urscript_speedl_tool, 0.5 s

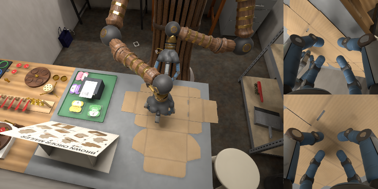R 68 805 352, 1 100 1, 97 -1 -23, 50, tips 0 -35 179, 35 0 179, 0 34 179, -35 0 179. L 118 792 570, -11 80 -59, 14 60 79, 50, tips 0 35 179, 34 0 179, 0 -34 179, -34 0 179. Base. Camera 862, -3 86 50, 100 4 0

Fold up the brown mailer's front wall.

speedl(in_tool([0.002, 0.006, 0.002, 0.01, -0.01, -0.08]), a=5) # right
rq_move(190) # right
set_thumb([0.000, 0.000, 0.000]) # right
set_index([0.000, 0.000, 0.000]) # right
set_middle([0.000, 0.000, 0.000]) # right
set_ring([0.000, 0.000, 0.000]) # right
speedl(in_tool([-0.001, 0.000, 0.000, 0.00, 0.00, 0.00]), a=5) # left
rq_move(190) # left
set_thumb([0.000, 0.000, 0.000]) # left
set_index([0.000, 0.000, 0.000]) # left
set_middle([0.000, 0.000, 0.000]) # left
set_ring([0.000, 0.000, 0.000]) # left
set_base([0.000, 0.000, 0.000])
